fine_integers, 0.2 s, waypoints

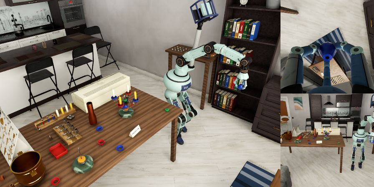R 613 113 249, 1 0 -100, 75 66 0, 43, tips 0 -30 146, 27 15 146, -25 13 146. Base. Camera 1519 -1519 1230, -73 44 -52, 54 84 -6
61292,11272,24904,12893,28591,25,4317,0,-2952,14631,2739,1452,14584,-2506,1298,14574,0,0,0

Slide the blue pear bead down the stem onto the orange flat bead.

61294,11276,24925,12893,28592,15,2835,-100,-1468,14130,1616,543,14160,-1210,208,13975,5858,142,-400
